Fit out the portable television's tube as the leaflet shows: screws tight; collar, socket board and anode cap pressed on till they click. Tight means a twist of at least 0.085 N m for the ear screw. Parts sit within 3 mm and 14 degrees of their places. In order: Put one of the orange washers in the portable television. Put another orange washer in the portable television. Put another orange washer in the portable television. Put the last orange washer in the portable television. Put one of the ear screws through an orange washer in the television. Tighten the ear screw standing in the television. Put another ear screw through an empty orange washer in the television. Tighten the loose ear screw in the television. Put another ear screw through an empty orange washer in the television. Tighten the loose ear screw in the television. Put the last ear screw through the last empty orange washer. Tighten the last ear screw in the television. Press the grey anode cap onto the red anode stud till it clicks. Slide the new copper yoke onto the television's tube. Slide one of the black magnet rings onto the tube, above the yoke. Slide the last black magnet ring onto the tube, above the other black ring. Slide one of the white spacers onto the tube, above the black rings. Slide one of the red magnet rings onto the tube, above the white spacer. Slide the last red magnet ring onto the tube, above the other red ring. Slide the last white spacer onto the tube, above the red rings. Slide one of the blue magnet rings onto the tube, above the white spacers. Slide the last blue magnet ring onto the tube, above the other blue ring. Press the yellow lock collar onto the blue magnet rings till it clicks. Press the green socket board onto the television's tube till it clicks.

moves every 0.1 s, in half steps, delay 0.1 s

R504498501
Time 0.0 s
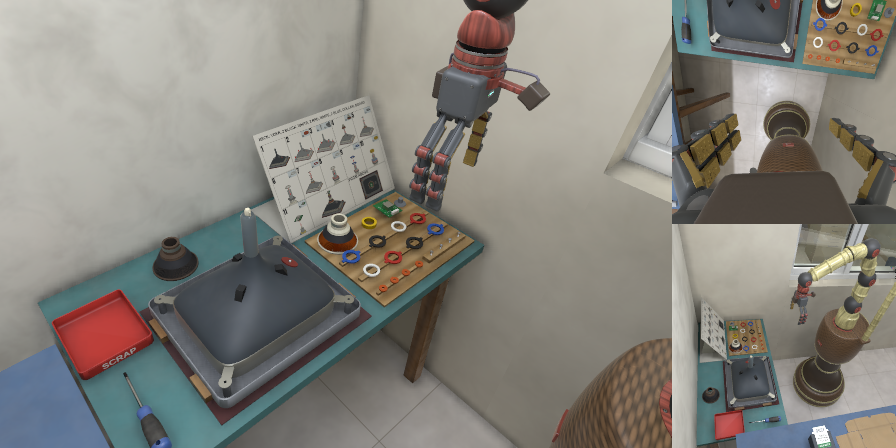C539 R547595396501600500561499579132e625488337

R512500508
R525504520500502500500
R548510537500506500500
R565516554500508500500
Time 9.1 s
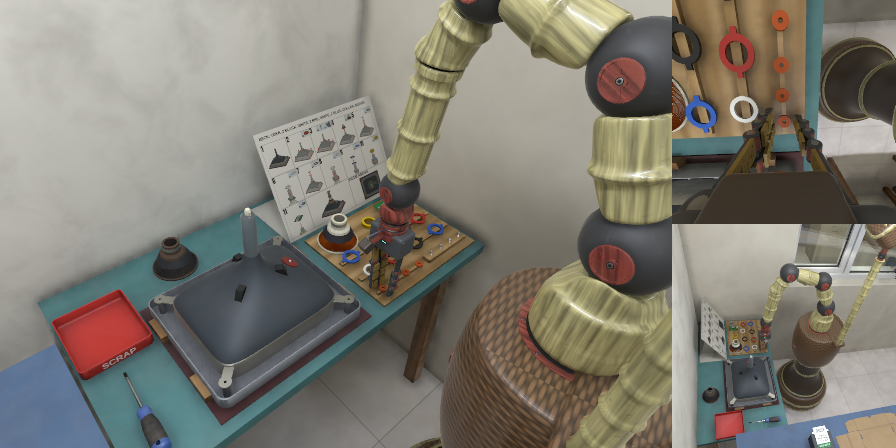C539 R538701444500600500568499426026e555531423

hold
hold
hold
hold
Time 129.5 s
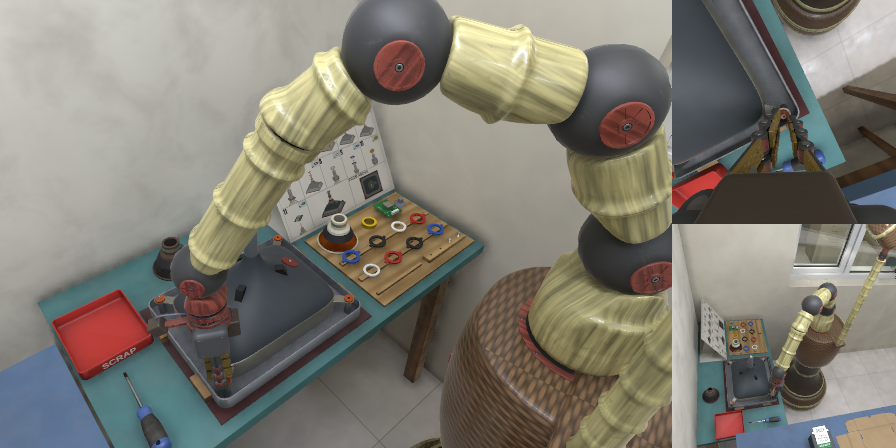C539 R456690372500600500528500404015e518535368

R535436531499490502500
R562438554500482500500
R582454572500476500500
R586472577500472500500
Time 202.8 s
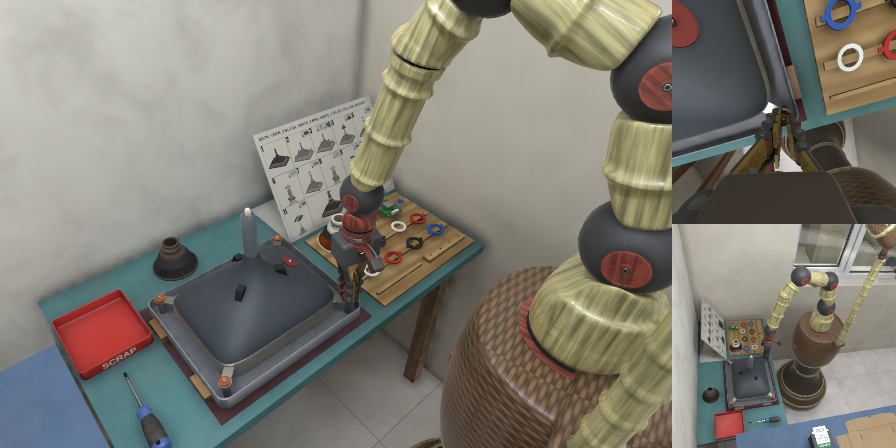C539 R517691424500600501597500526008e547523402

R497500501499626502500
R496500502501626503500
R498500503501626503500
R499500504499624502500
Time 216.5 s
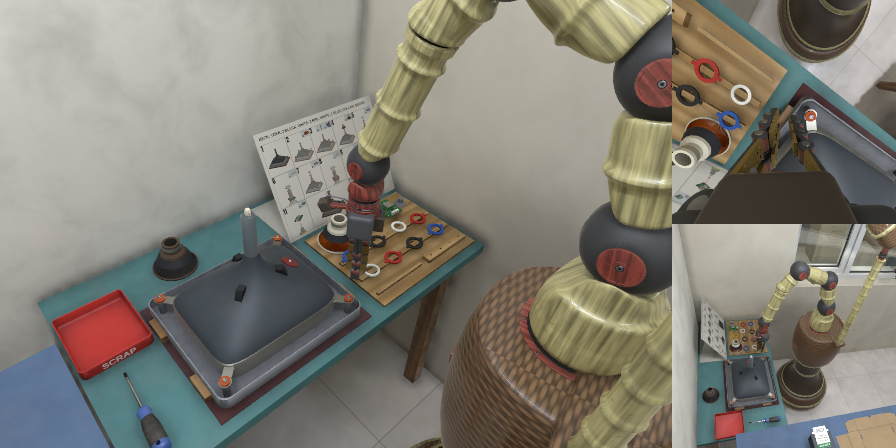C539 R524684447499600500491500400015e556521413

R544500610501470498500
R545500608503470499500
R545500608503470499500
R545498608503470499500
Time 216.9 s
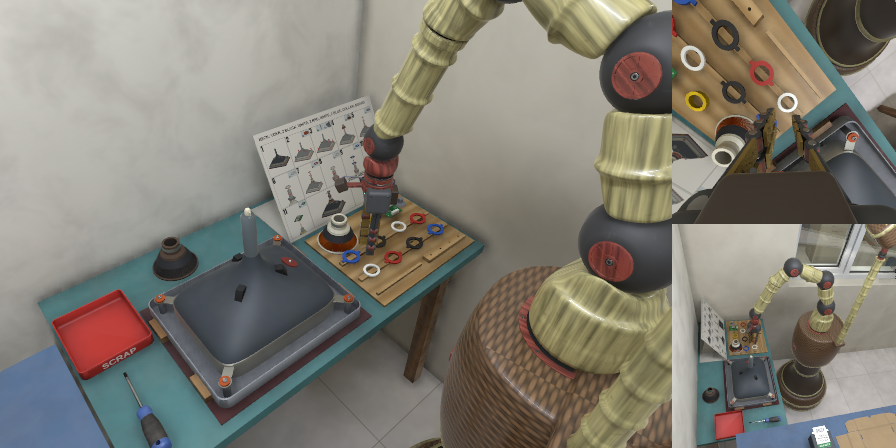C539 R532684469499600499512499401026e562524425

R544500610503470499500
R544500610503470499500
R545500608501470498500
R545498608504470498500
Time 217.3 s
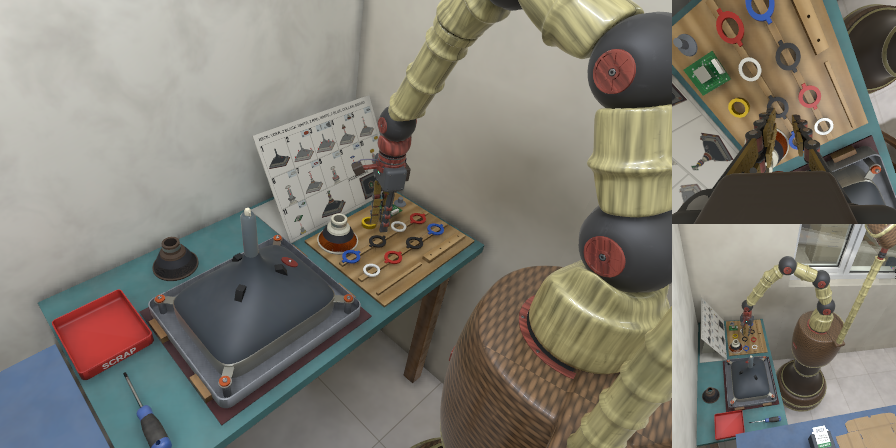C539 R541685489499600499530499405026e568530436

R544498607504470498500
R542498606503470499500
R544500607503470499500
R544500607503470499500
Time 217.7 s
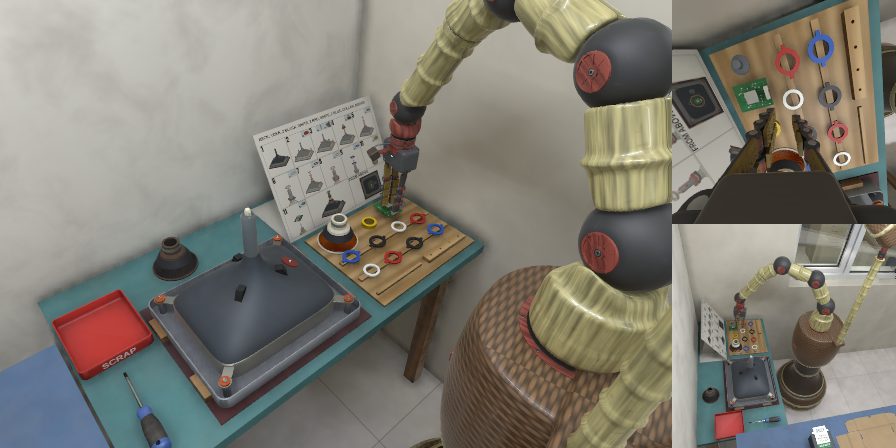C539 R551686514500600499552500415026e574538447

R543502601503472499500
R534514586503476499500
R527526564503482499500
R515530532503490499500
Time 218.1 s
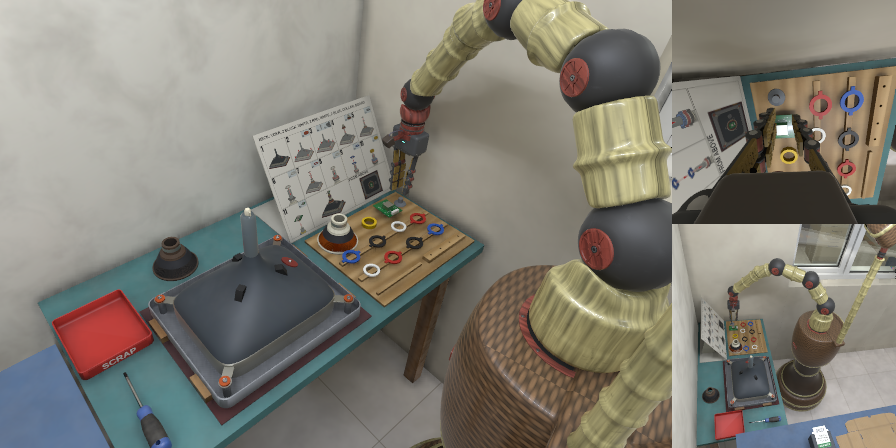C539 R558688531500600499565500424026e578549457

R505526511
R499512497
R498502496
hold
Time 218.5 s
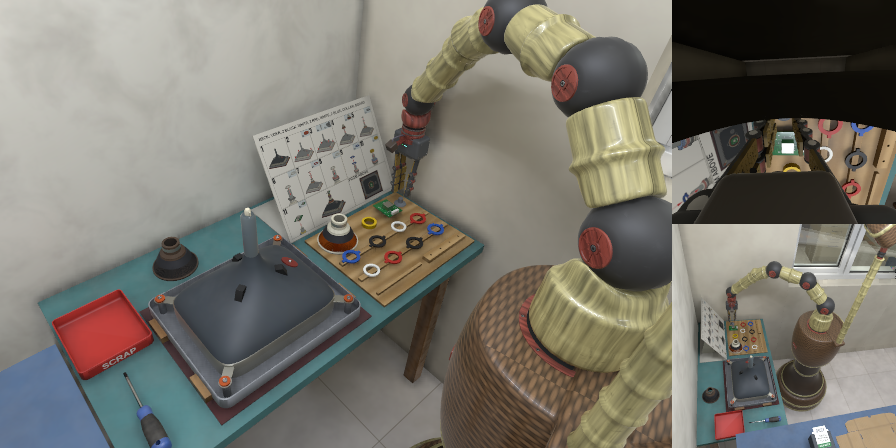C539 R559693534500600500567500426026e578552458

R501498496500500500500
R501500496
R501514498
R502530501
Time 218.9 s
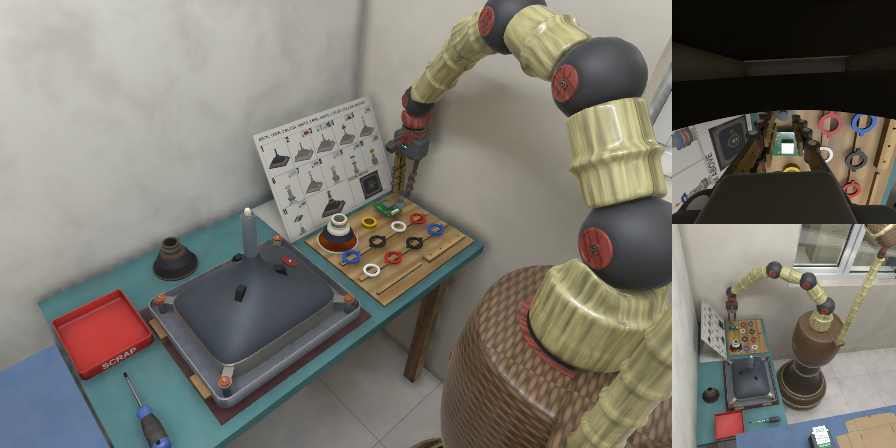C539 R559694534500600500567500426026e578553459

R503534499
R501526498
R499510497
hold
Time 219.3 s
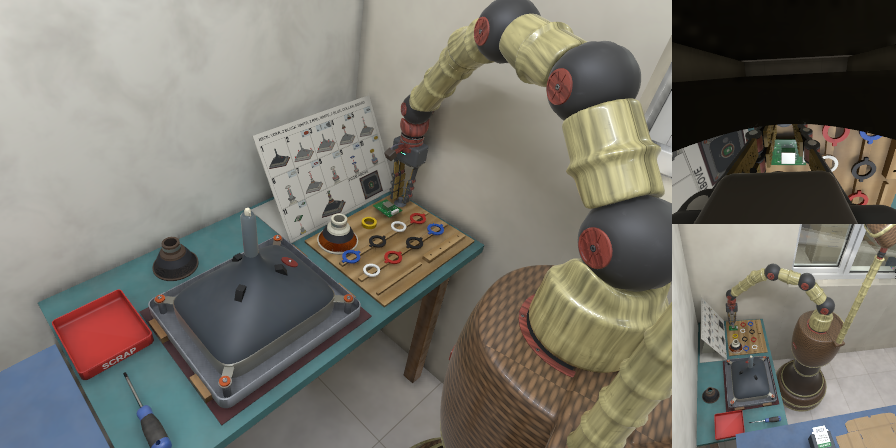C539 R559701534500600500567500426026e578557460

hold
R501496496500500500481
hold
hold
R501496498
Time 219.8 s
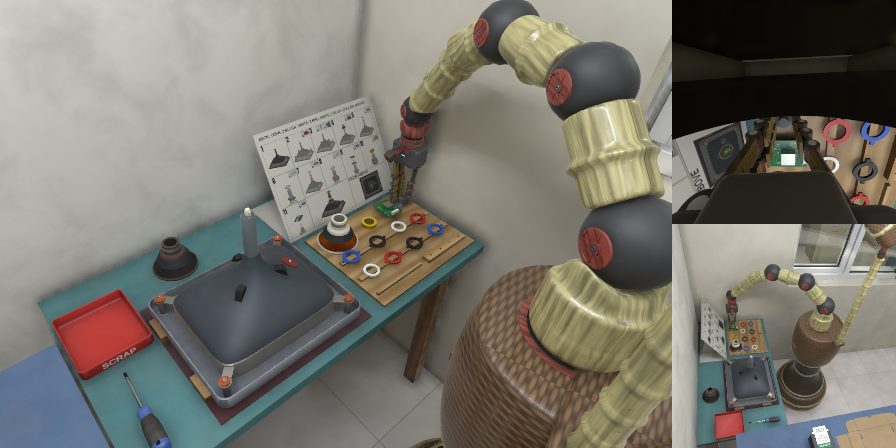C539 R559701534500600500567500426026e578557460

hold
hold
hold
hold
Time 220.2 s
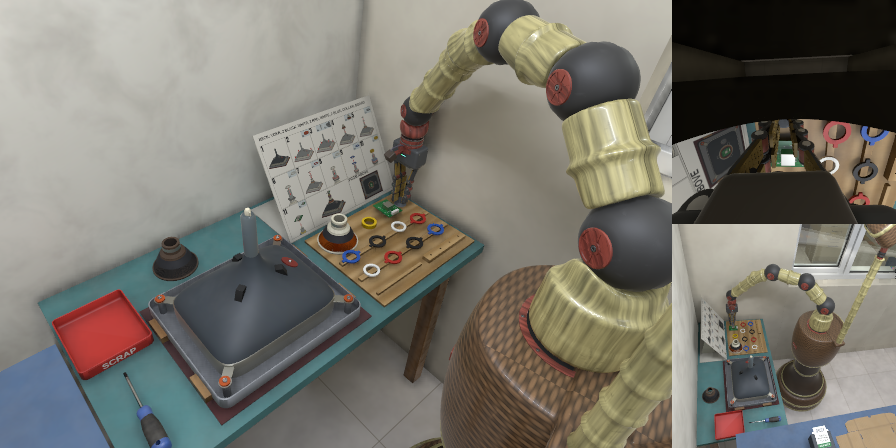C539 R559701534500600500567500426011e578557460

hold
hold
R499496497500500500496
hold
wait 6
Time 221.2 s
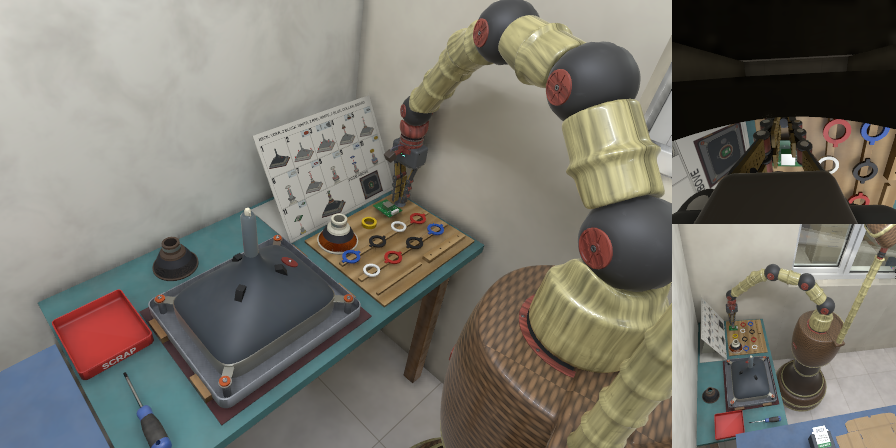C539 R559701534500600500567500426011e578557460

R499496497
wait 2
R501474496
R497452491
R482428473498500503500
R463424448494500506500
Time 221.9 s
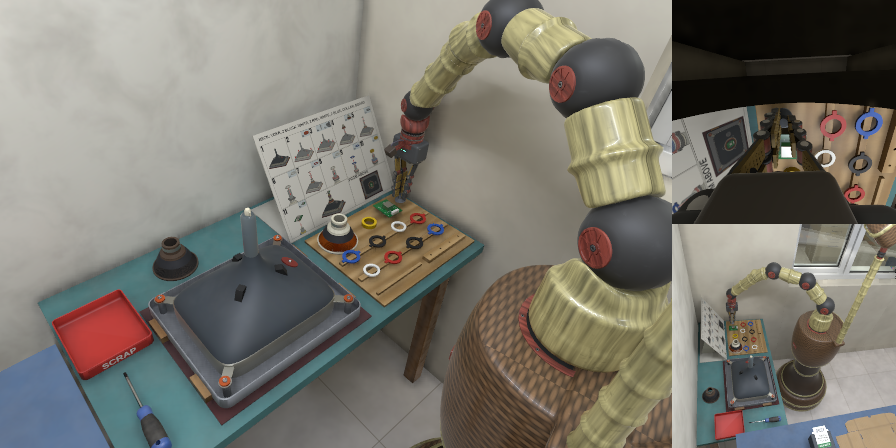C539 R556691530498600499567500426011e577551457

R444436426492500509500
R434456412488500511500
R428470406487500513500
R428470406487500513500
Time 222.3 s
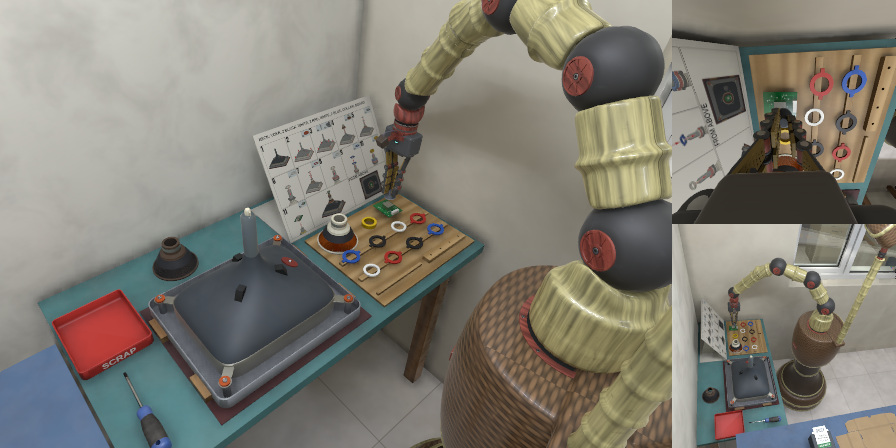C539 R545683516492599494567500426011e574539449

R428470403487500513500
R427470405486500514500
R427470405486500514500
R428472403486498514500
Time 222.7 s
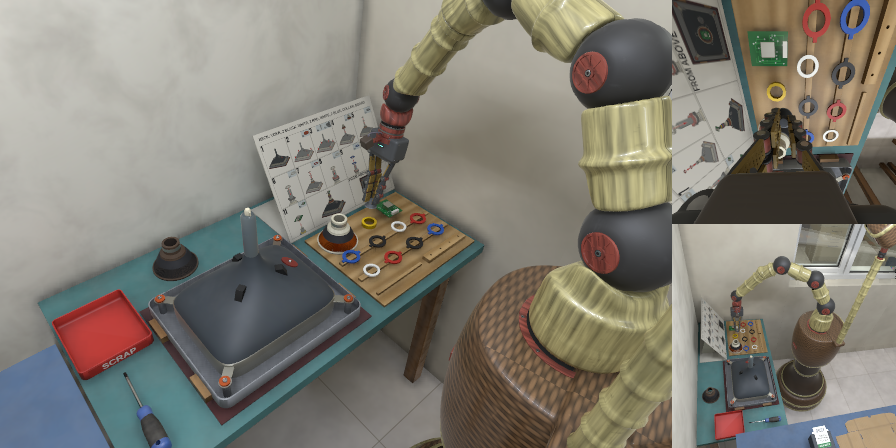C539 R528677495483597484567500426011e569532441

R428472403488500514500
R428472403488500514500
R428472403487500513500
R427472405486500514500
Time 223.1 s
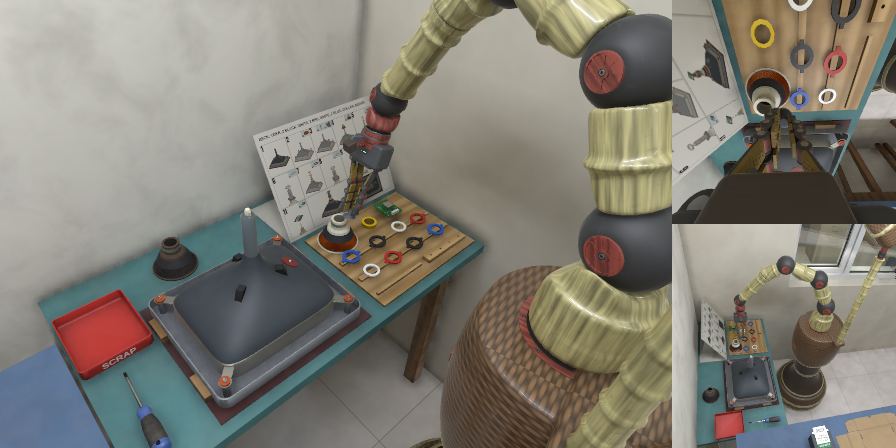C539 R515672478476595478567500426011e565527433

R427474405486500514500
R427474405487500515500
R428474403488500514500
R428476406488500514500
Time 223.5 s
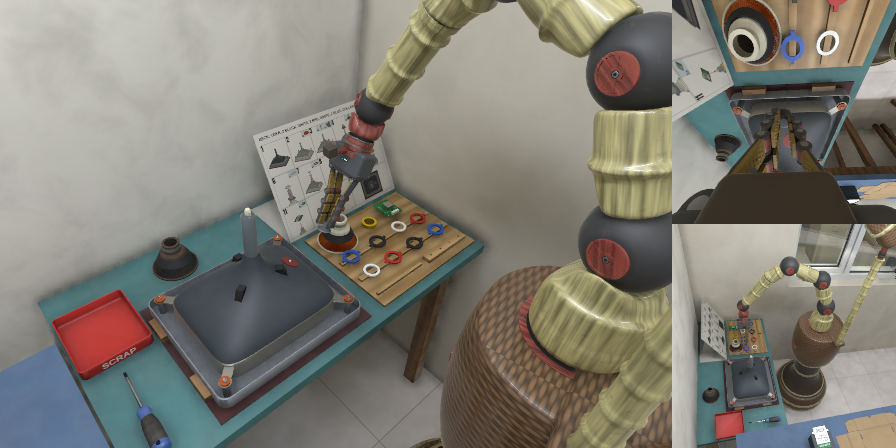C539 R498667457467589470567500426011e560523425

R436490416488500511500
R447508433492500509500
R464520457494500506500
R481520478
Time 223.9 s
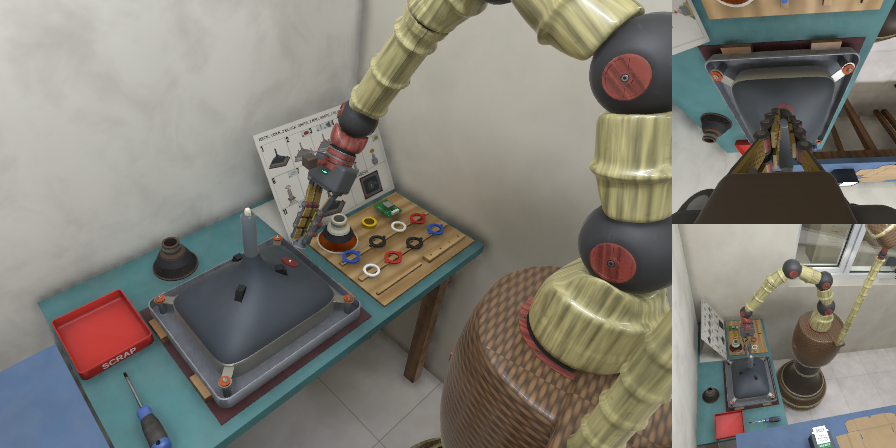C539 R489669445463586466567500426011e555524420

R494512491
hold
hold
hold
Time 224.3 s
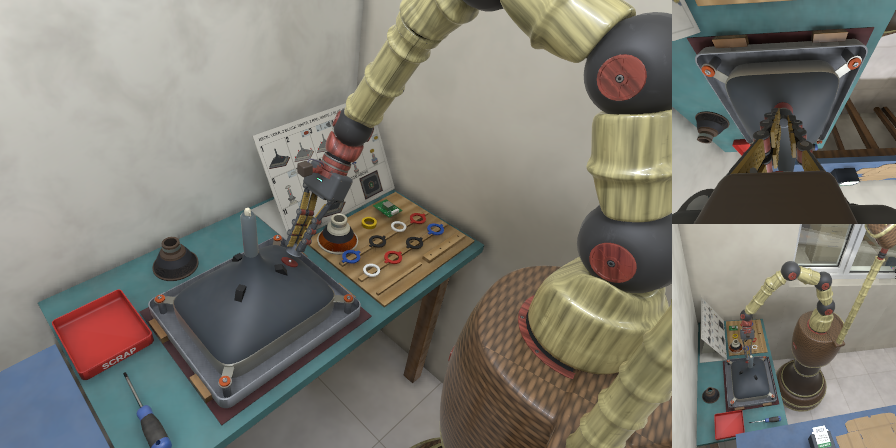C539 R488670444462586465567499426012e554526421

hold
hold
R502498501
hold
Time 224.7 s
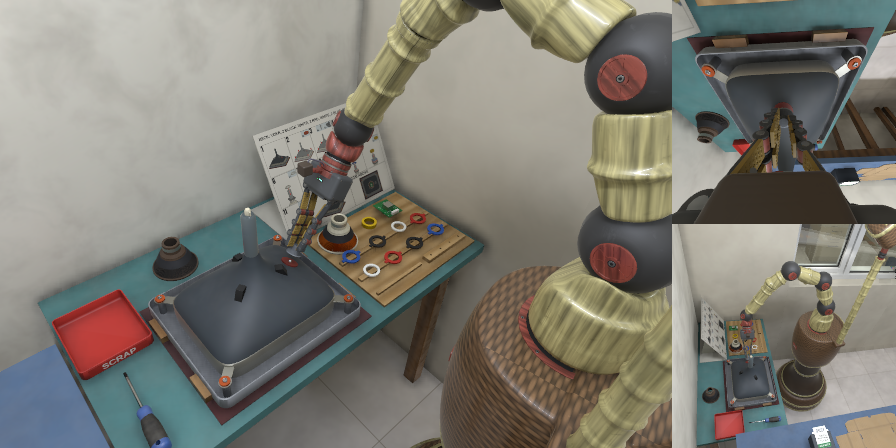C539 R488671444462586465567499426012e554526421

R502498501
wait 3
R499508494
R497518491
R495522489
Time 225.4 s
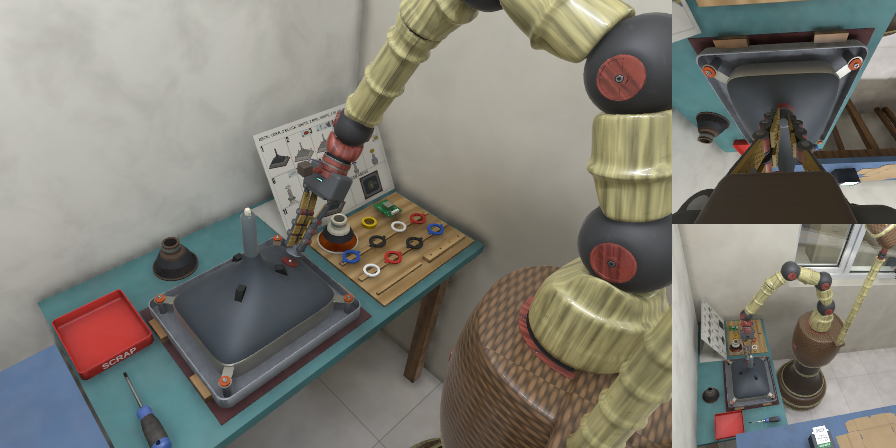C539 R487672444462586465567499426013e553527422

R494514491
R496506495
hold
hold
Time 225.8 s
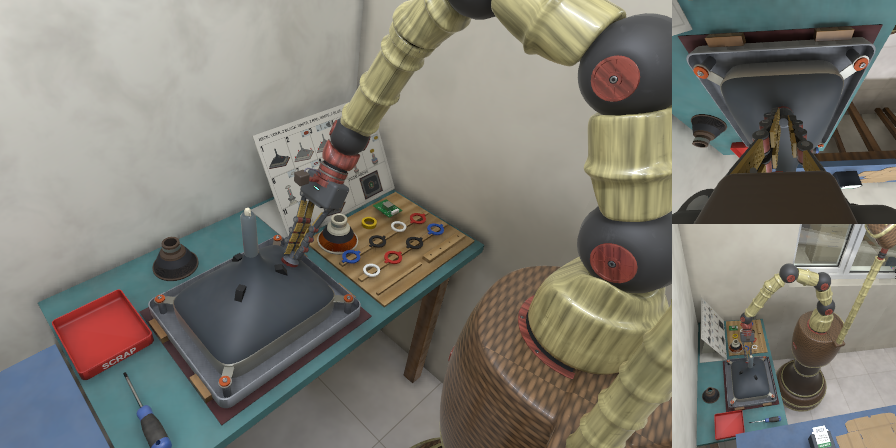C539 R486675443462586465567499426013e552529422

hold
hold
R499502497
R499506494
R497510493
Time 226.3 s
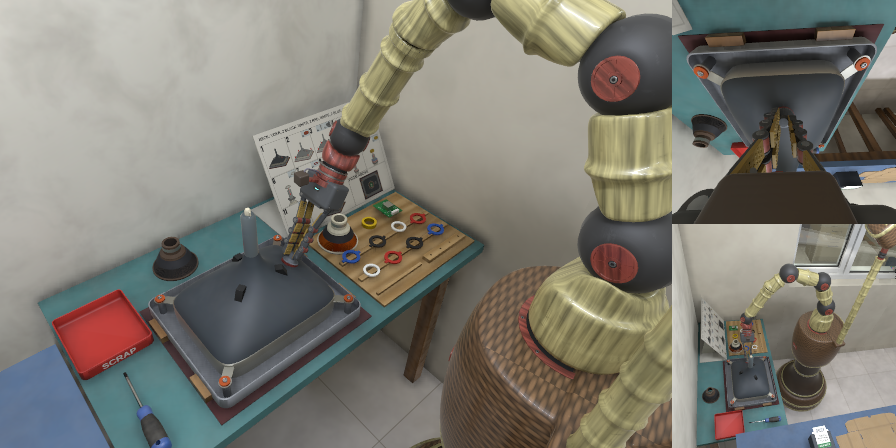C539 R486676443462586465567500426013e551529422

R497510493
hold
hold
R501506496
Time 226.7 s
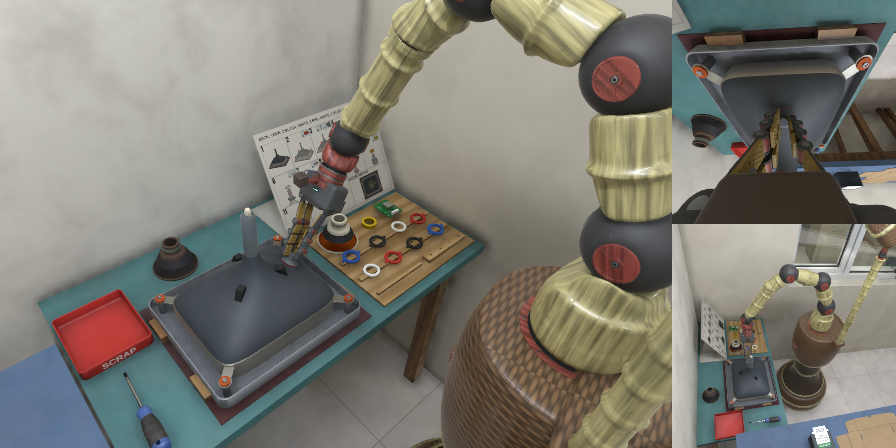C539 R486676443462586465567500426012e551530422

R502502497
R504496498
R506492499
R507492500
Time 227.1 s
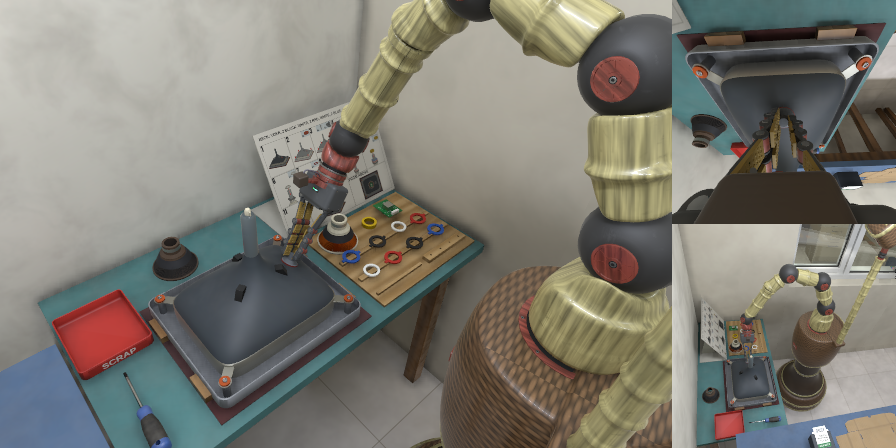C539 R486676443462586465567500426013e551529422

hold
hold
R504494498
R504496498500498500516
R504498498
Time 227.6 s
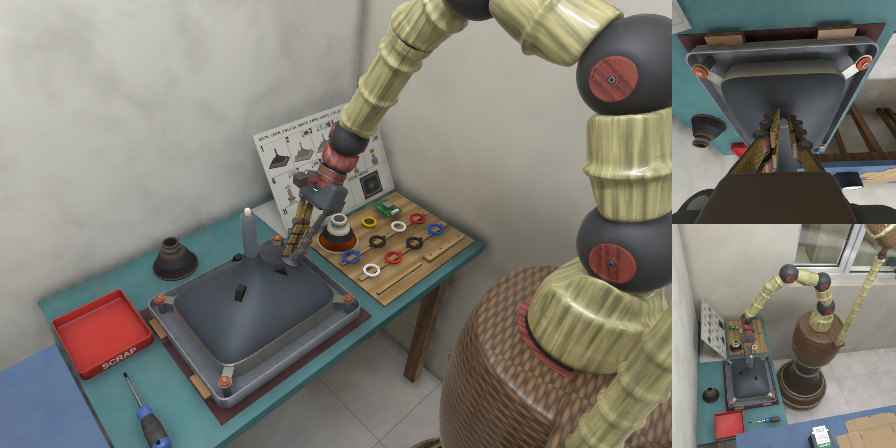C539 R486676443462586465567500426013e551529422

hold
hold
hold
hold
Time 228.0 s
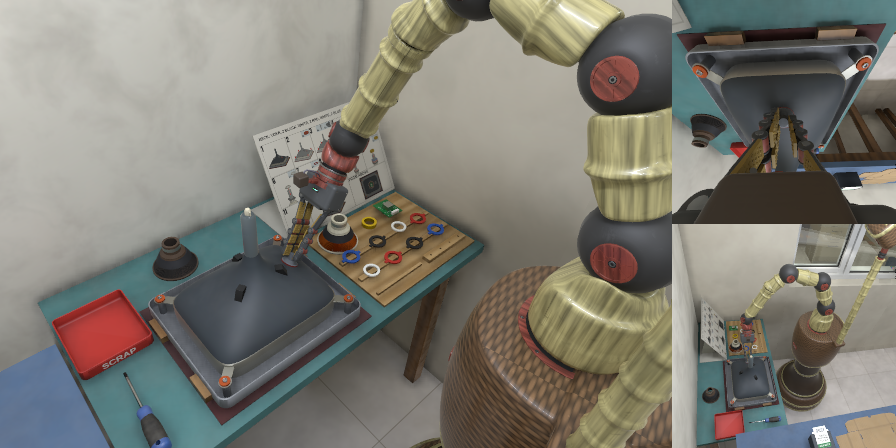C539 R486676442462586465568500426019e551529422

hold
hold
hold
hold
R507476504
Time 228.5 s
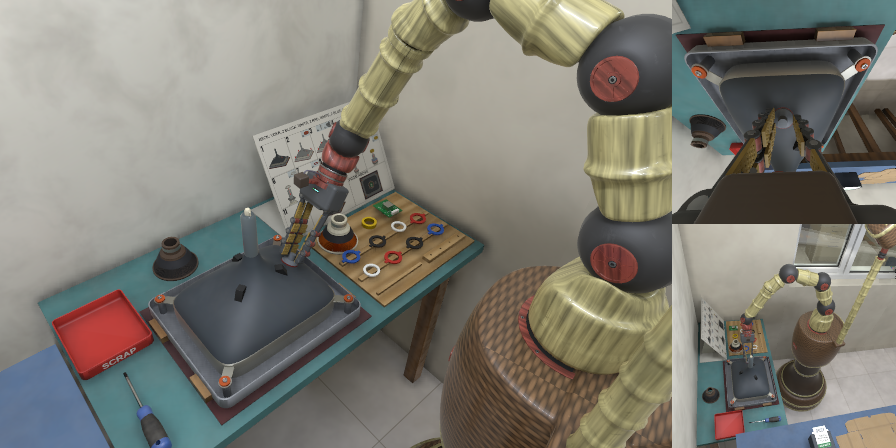C539 R486676442463586465568500427029e551529422

R516458516
R529452543507502493500
R542466567516500484527
R546484589520500477500
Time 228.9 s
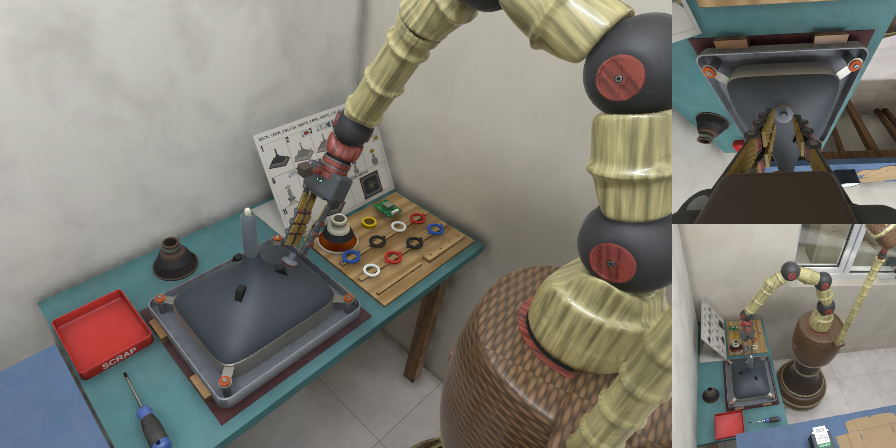C539 R490669448465588468567500426029e555524421

R552502598522500474500
R554512602525500474500
R554512602526500472500
R554510602526500472500
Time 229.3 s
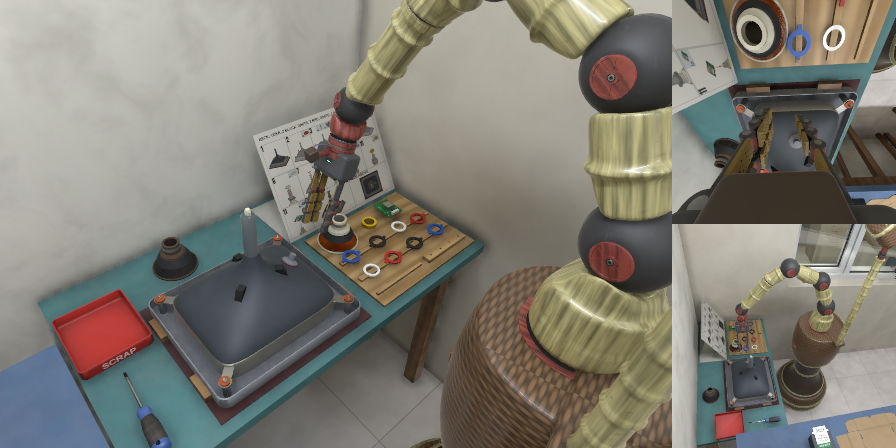C539 R500670468481597482568500426046e556524425

R552512598525500474500
R544524581522500478500
R531536557518500483500
R517536528
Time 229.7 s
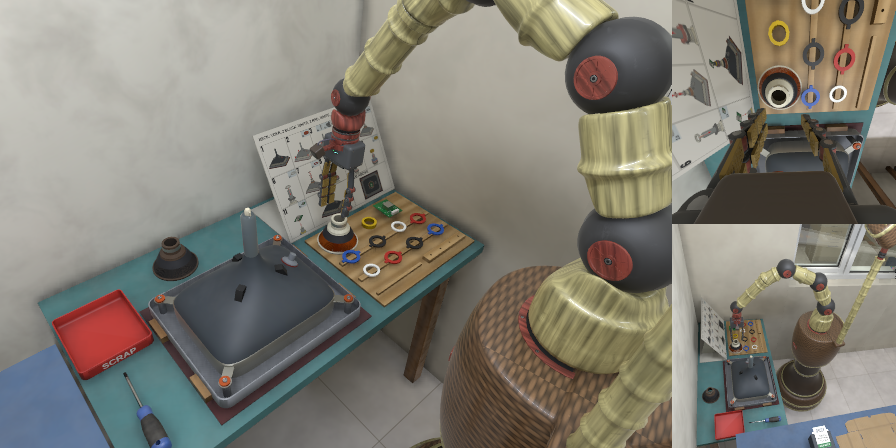C539 R510674486497600497568500426056e554528430

R506528509505500496500
R502514501
hold
hold
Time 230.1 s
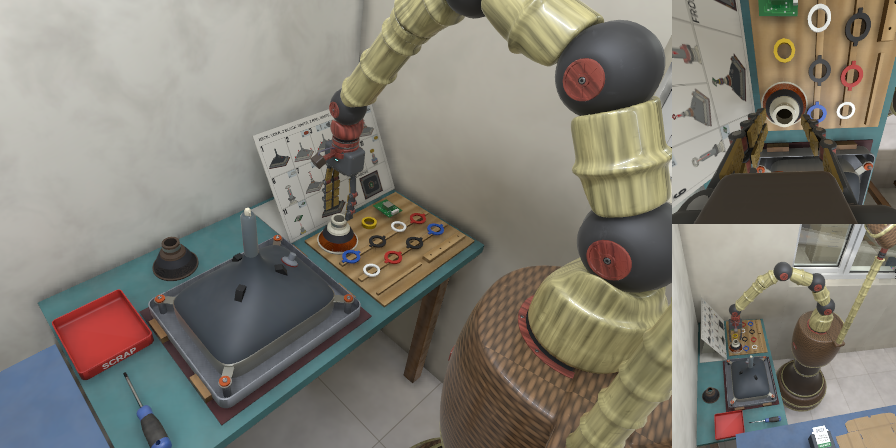C539 R511680489500600500567500426056e553531432

hold
hold
R501516496
R501534496
R502538497
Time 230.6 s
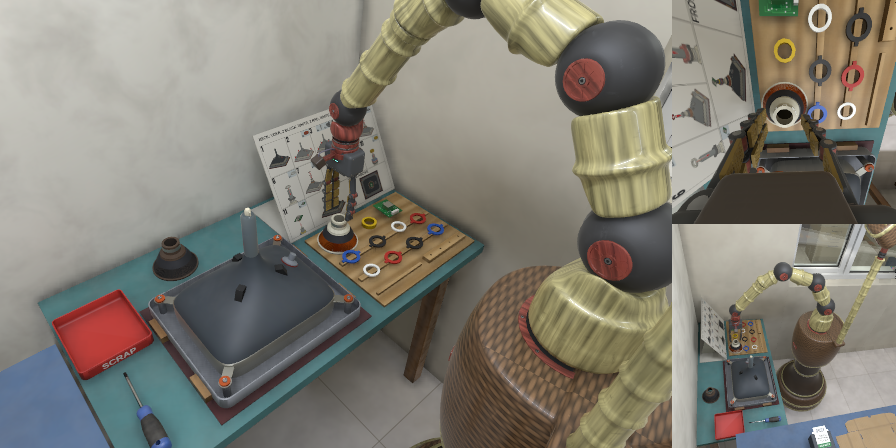C539 R511683488500600500568500426056e552534433

R500524500
R502510497
R502502497
R501496498
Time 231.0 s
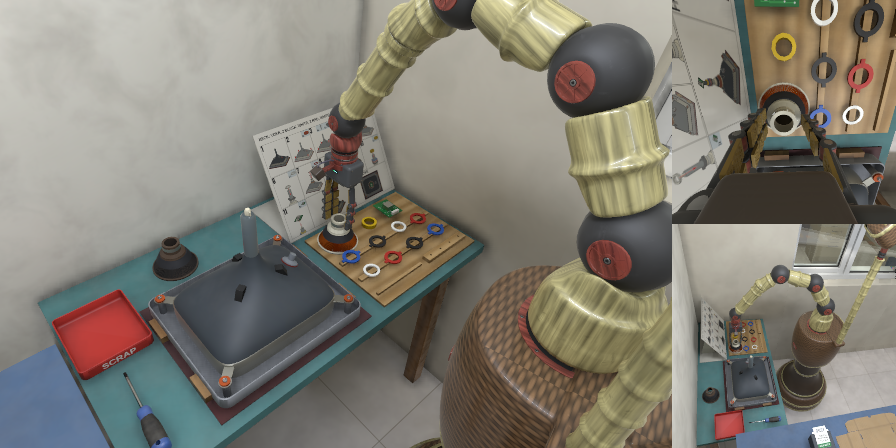C539 R511687488500600500568500426056e551536434

R501496498500500500474
hold
hold
hold
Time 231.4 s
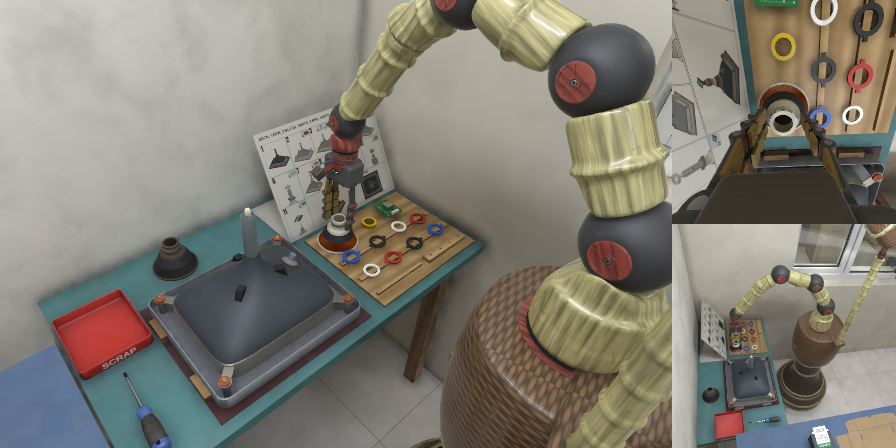C539 R511687488500600500568500426047e551536434

hold
hold
hold
hold
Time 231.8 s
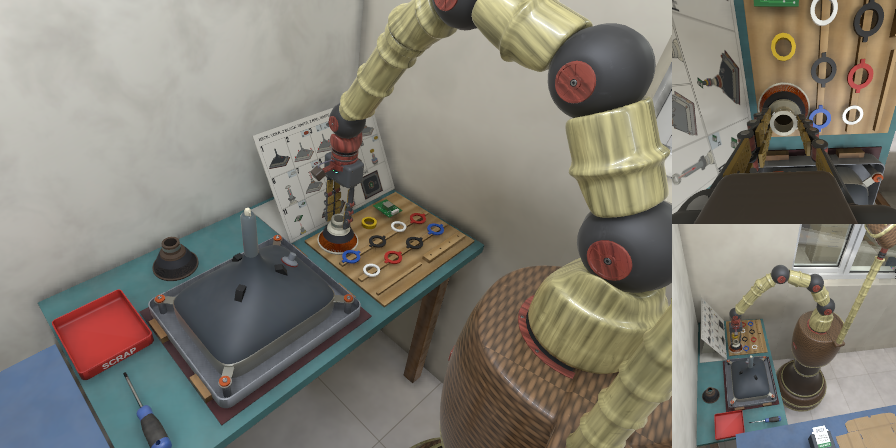C539 R511687488500600500568500426040e551536434

hold
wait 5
R501476496
R497452493
R485422480
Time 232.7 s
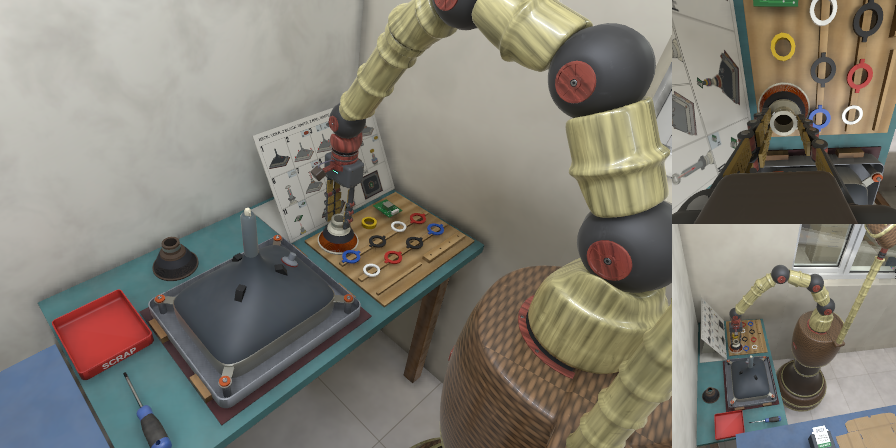C539 R511683488500600500568500426040e552533432

R475404459
R465400445
R458404438
R457408435
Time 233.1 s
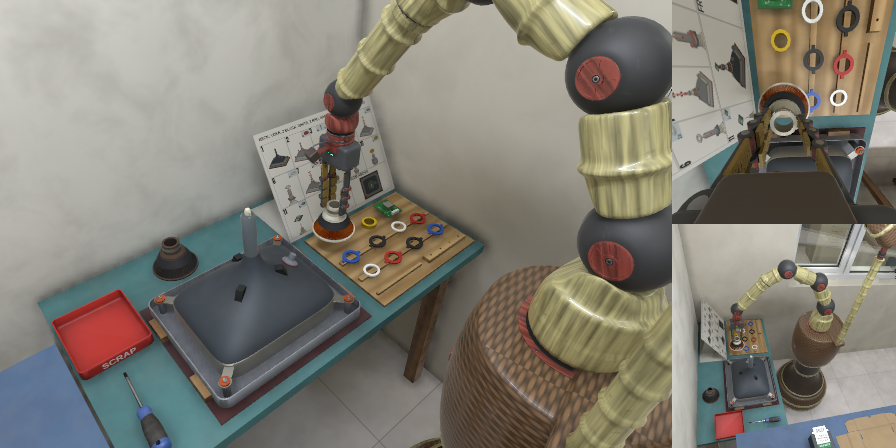C539 R506667480500600500568501426040e553521421

R454408435
R454406435
R457408435
R457408435
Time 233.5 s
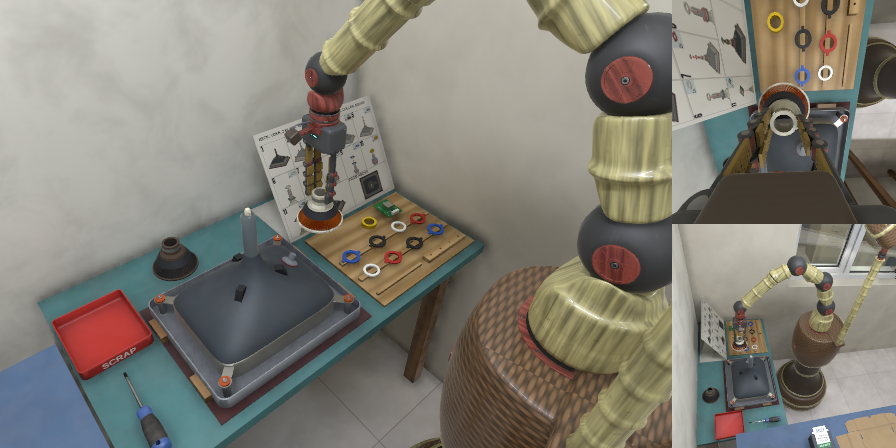C539 R495647466500600501568500426040e555511409

R457408435
R457408435
R456408437
R456408437
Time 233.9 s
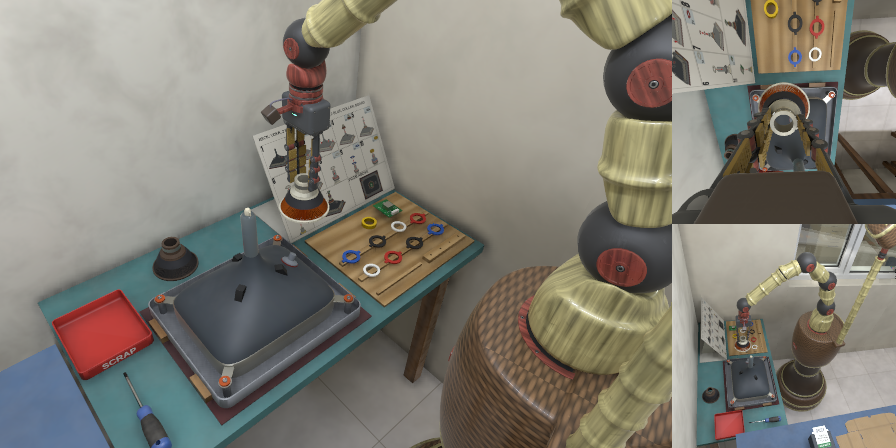C539 R487631454500600501568500426040e558503398

R456408437
R455410434
R453416430
R448426424
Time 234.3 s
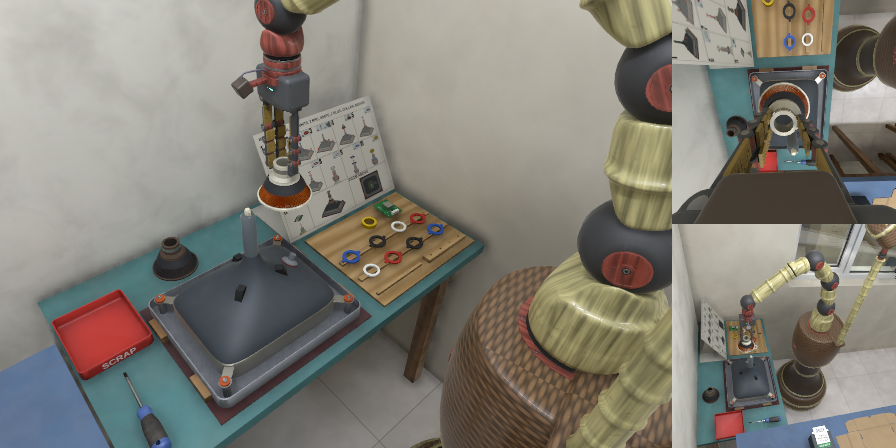C539 R478614441500600501567500426040e559499389

R446442420
R451470426
R461500440
R479518467
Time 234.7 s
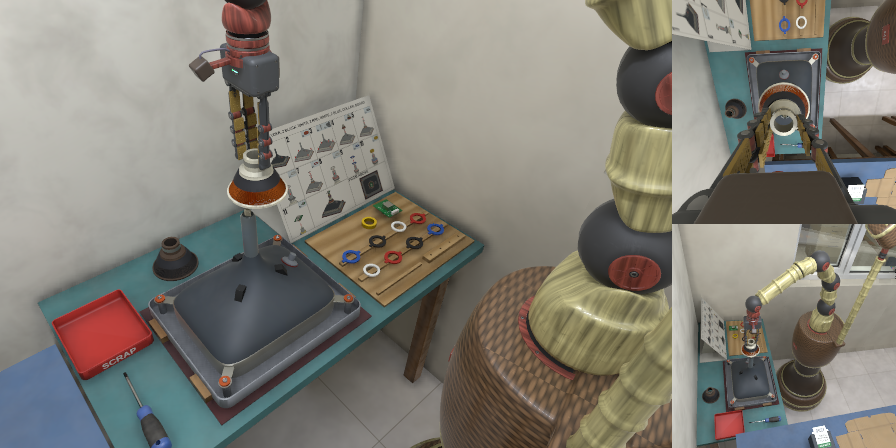C539 R467605426500600501567500426040e556498384

R493520488
R504512501
hold
hold
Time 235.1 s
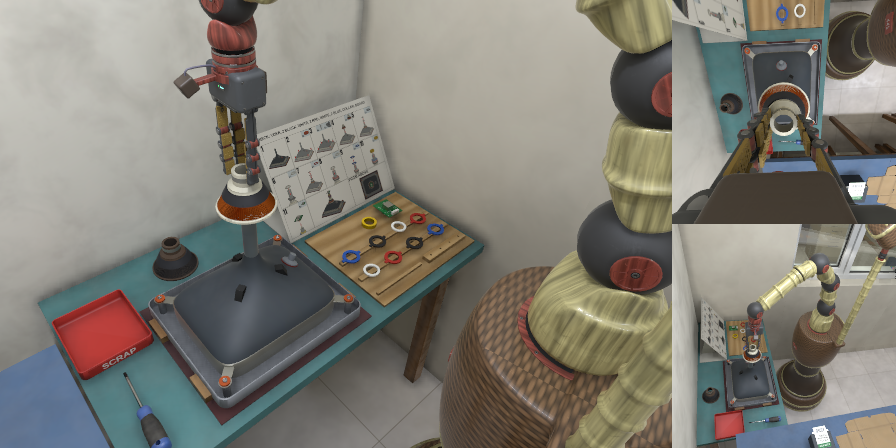C539 R465609423500600500567500426040e555499384

hold
hold
R502494501
R502502504
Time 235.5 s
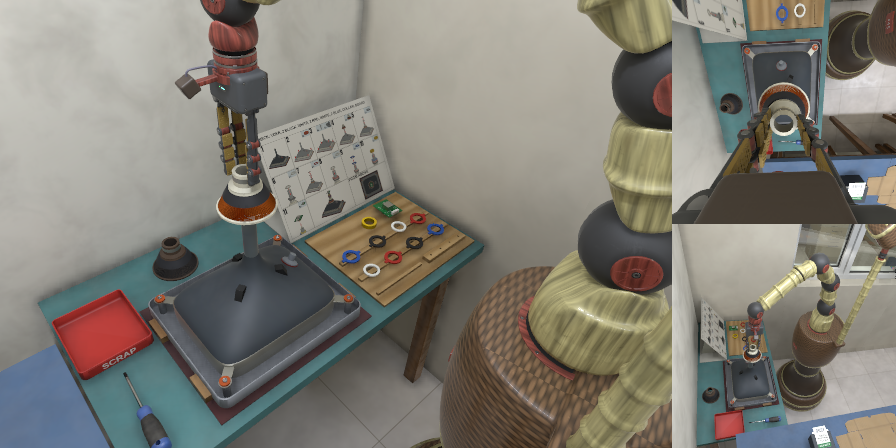C539 R465609423500600500567500426040e555499384

R503518507
R506534506
R505542503
R503552502
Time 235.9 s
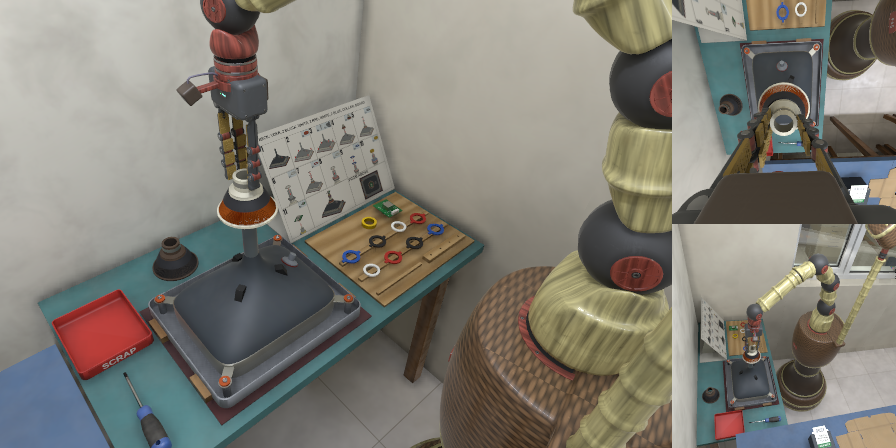C539 R465615424500600500567500426040e553501385

R503568499
R503582499
R502588501
R504588501
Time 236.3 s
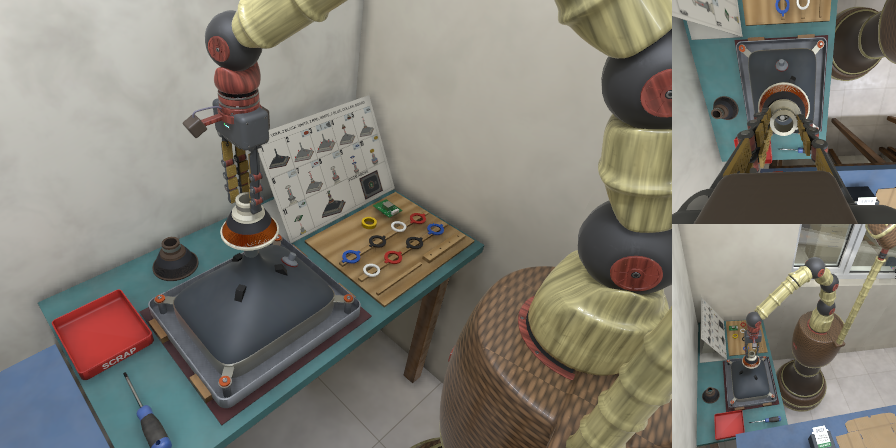C539 R465630424500600500568500426040e547506388

R506586499
R504572498
R504552498
R504534498
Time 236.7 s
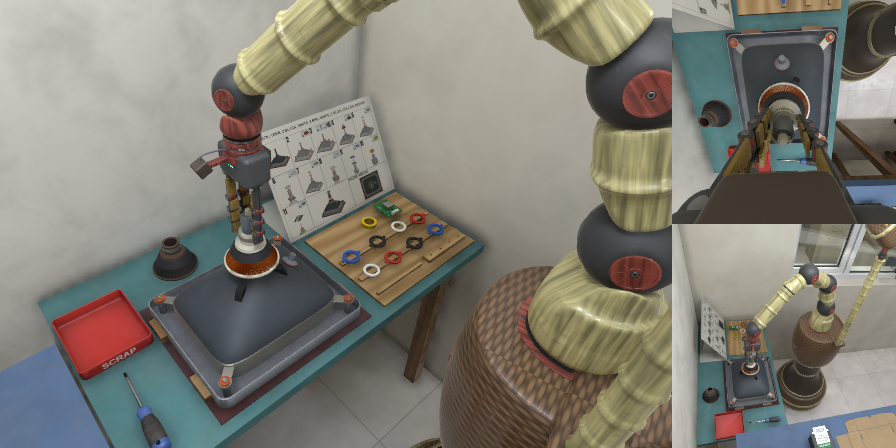C539 R465648424500600500568500426040e540513391

R506520499
R506512499500500500516
R504504498
hold
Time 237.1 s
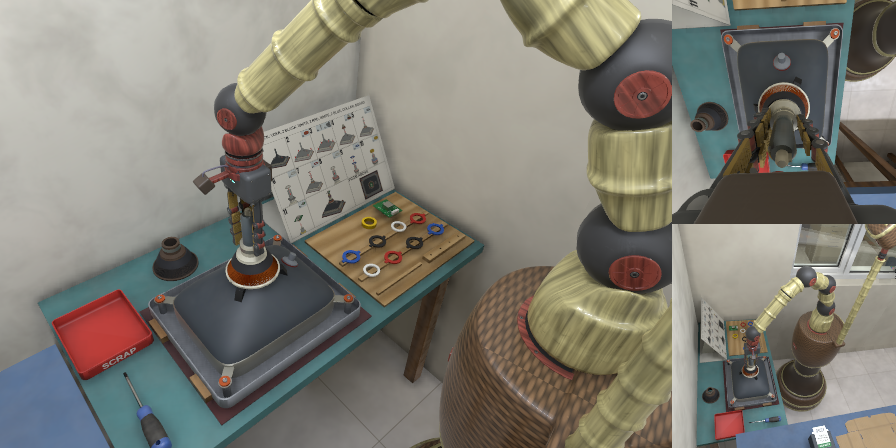C539 R465653424500600501568501426040e539514391

hold
R503498499
hold
hold
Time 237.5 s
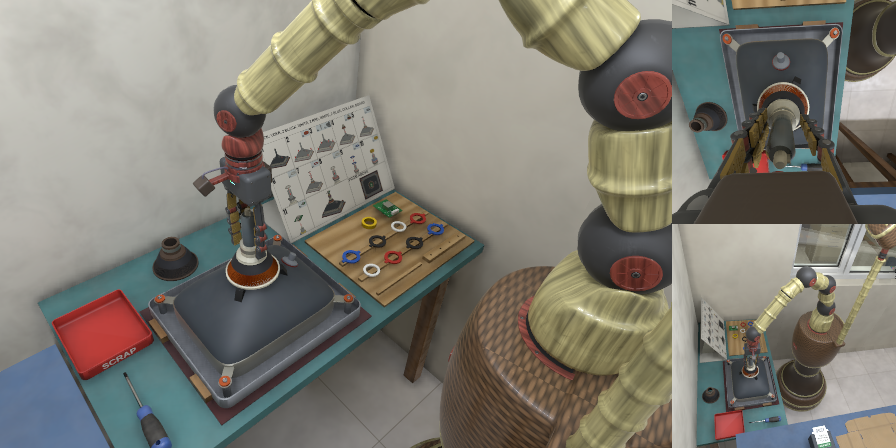C539 R465653424500600500568500426056e539515391

hold
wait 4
R505496503
hold
hold
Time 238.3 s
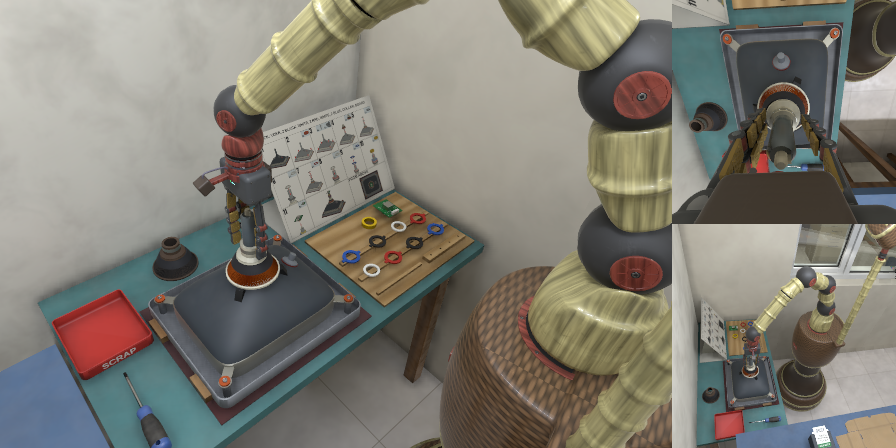C539 R465653424500600500568500426056e539514392

hold
R517490511
R533482527
R557484551
